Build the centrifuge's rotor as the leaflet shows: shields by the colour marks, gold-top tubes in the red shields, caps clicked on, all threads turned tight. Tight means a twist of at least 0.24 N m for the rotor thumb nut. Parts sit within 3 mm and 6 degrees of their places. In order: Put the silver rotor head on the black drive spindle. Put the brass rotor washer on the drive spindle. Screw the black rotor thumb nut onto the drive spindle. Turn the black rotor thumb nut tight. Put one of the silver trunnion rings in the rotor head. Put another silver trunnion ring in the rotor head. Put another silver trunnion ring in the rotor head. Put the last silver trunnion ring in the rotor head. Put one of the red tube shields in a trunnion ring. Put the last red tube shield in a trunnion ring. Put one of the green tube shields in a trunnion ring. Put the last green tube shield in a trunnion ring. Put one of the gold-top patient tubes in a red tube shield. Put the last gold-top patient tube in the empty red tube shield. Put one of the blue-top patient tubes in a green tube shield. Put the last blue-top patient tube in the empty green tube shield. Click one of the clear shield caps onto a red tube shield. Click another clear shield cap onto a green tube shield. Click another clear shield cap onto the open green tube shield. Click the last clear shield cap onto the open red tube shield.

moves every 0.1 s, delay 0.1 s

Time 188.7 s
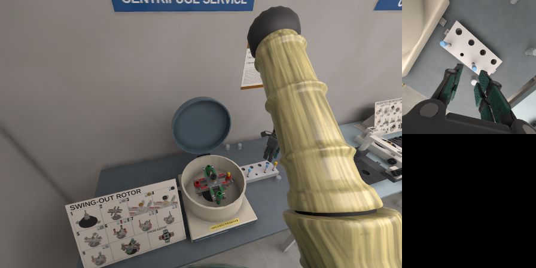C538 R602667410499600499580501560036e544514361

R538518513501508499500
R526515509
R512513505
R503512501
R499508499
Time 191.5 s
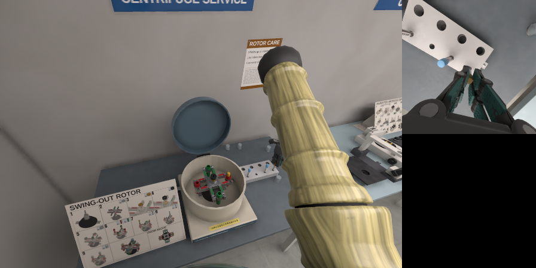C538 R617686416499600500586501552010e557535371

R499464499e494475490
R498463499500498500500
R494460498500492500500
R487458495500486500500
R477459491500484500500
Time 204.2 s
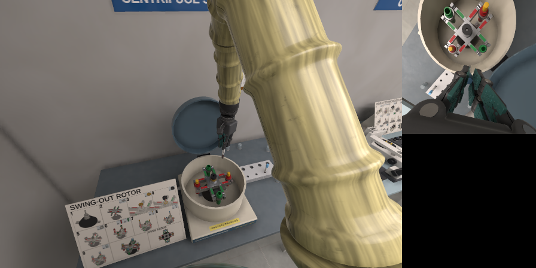C538 R528636400501600500431501572011e512484328

R464509489500496501500
R480510494
R493510498
R500509500
R500508500
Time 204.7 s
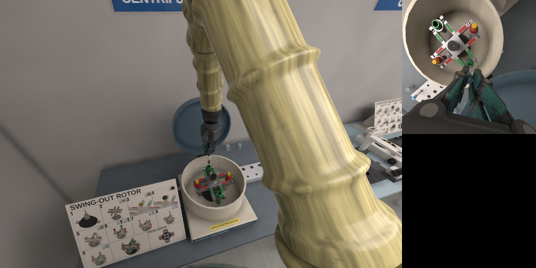C538 R513641396500600500424501565011e504486326

R499505499
hold
hold
hold
hold
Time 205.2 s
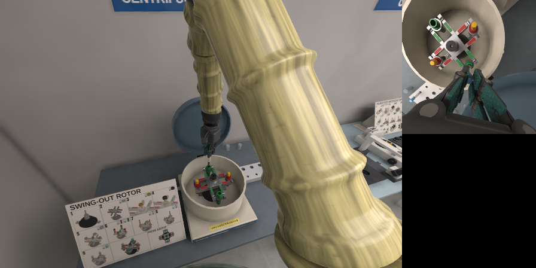C538 R513644395500600500424500565011e505487328

hold
hold
R500504500
R500509500
R499513500
R499513500
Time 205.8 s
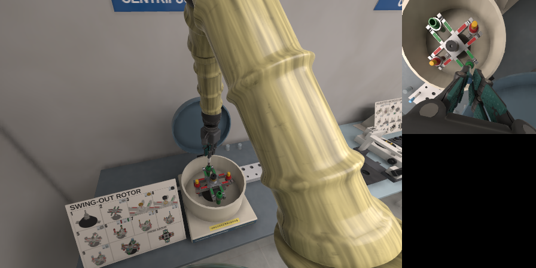C538 R513646396500600500424500565011e505488329

R500508500
R500502500
hold
hold
R500513500
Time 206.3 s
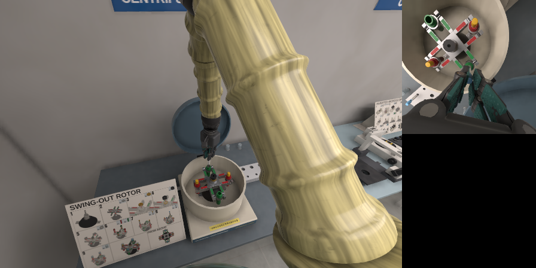C538 R512649396500600500424500565011e505490331

R500525500
R501531500
R501529500
R500522499
R500514498
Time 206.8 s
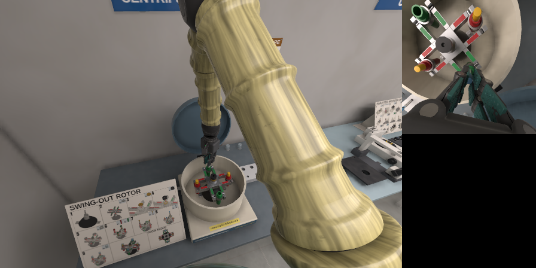C538 R513661395500600499424501565011e505498339

R500506499
hold
hold
hold
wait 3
R498503500
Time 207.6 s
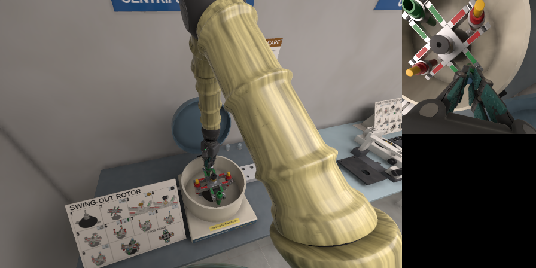C538 R513665395500600500424500565011e506500341

R497505499500500500521
hold
hold
hold
R501497500500500500504
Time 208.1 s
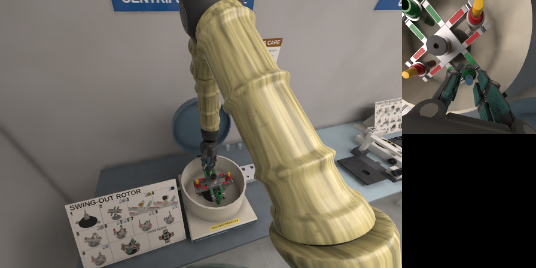C538 R512667395500600499424500565032e505501342

R503486500e505490494
R509475501
R526474503500505500500
R541479505500511500500
R549485509500515500500
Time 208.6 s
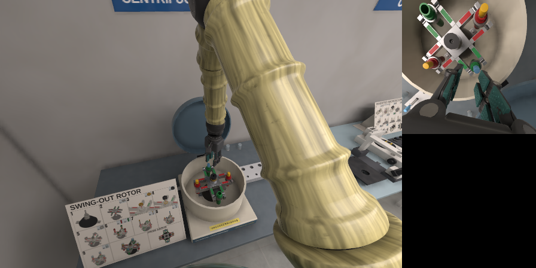C538 R518658396500600500426500567036e510496339

R550488511500516500500
R550492511499516500500
R550495511499516500500
R550500513500516499500
R551505515500516499500
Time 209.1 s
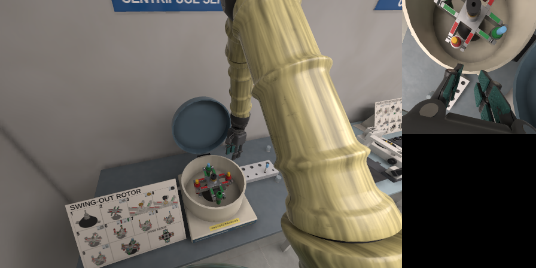C538 R547652402499600499451500587036e523493342

R549511514500516499500
R548514513500516499500
R547517510500516499500
R547519509501516500500
R548520508501516500500
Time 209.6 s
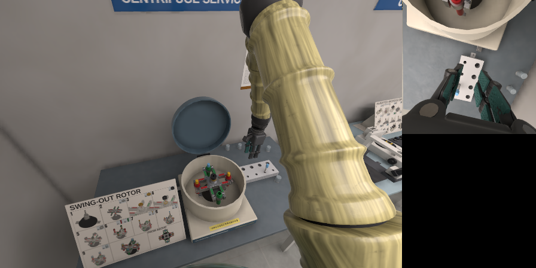C538 R571658408500600498476501597036e535501351

R548520506500516499500
R547521504500513499500e530521515
R542521503501510500500
R535519501
R524517500
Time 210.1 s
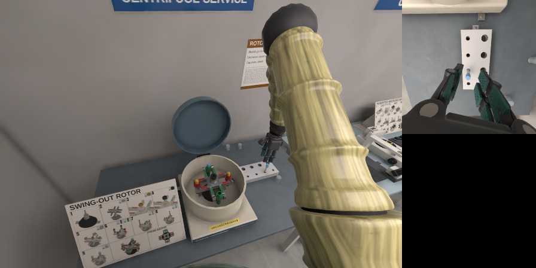C538 R599671411499600499504501600036e552513360

R511516500500500499500
R501513500
R498507499
hold
hold
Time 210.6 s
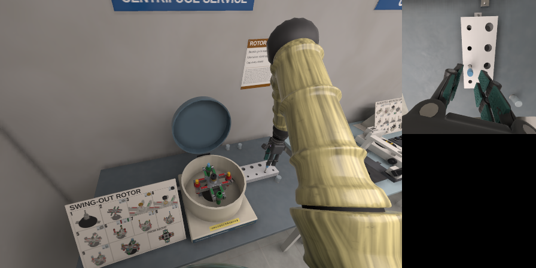C538 R603678411500600499504501600036e558520364

R500499500
hold
hold
hold
R500510500
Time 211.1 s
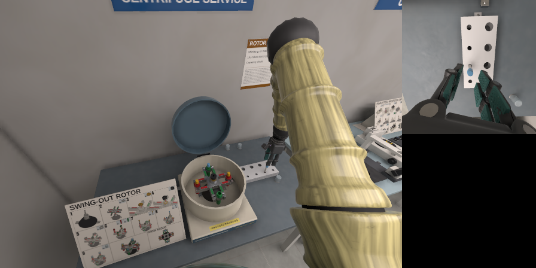C538 R603677411500600499504501600036e558519364

R500519501
R500521502
R499516501
R499508499
R499501499
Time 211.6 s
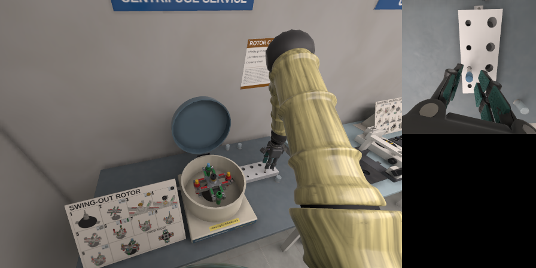C538 R603686412500600499504501600036e559526366

hold
R500499500500500500464
R500500500
hold
hold
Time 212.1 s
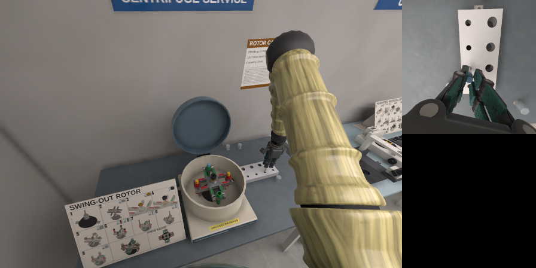C538 R603686412500600499504501600011e559526367

hold
hold
R500486499
R500472499
R499464499
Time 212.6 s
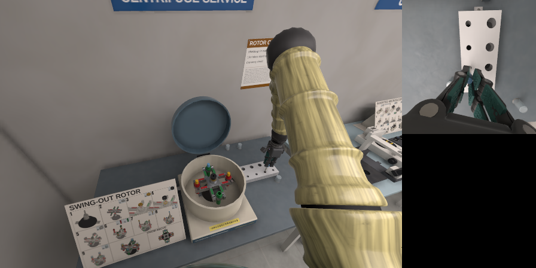C538 R603683412499600499504501600010e559524366

R496464498
R486465492
R475467485
R468466480
R464466477
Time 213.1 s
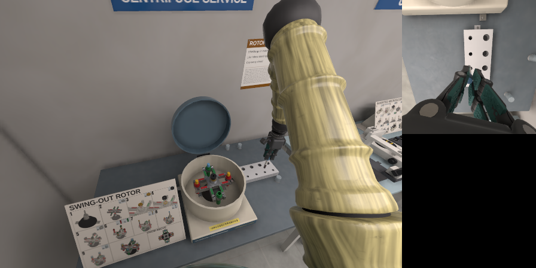C538 R596664407500600500504500600010e551509358

R462467477e472467474
R463468478e471469472
R464469479
R462469478
R460472476
